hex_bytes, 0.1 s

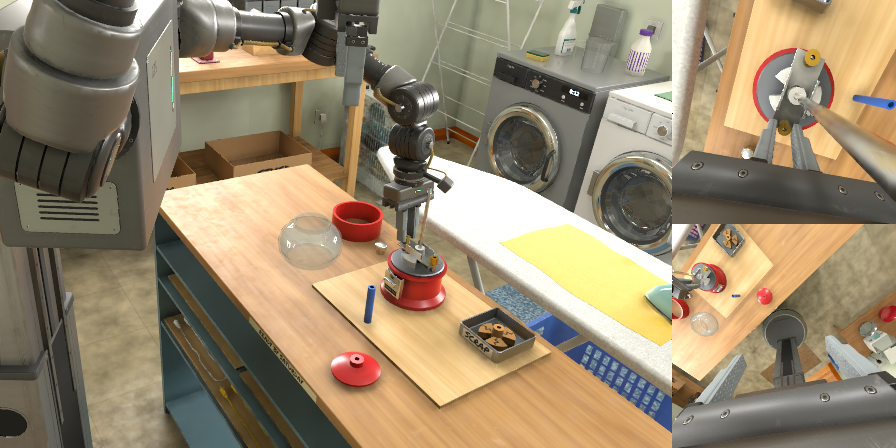R 35 248 825, 0 100 0, 7 0 -100, 110. L 211 695 1226, 8 99 -9, -76 0 -66, 21. Base. Camera 828, 4 49 87, 100 -8 0

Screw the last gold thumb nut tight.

8008008008008008000007FD80480585680056CCF0800800800
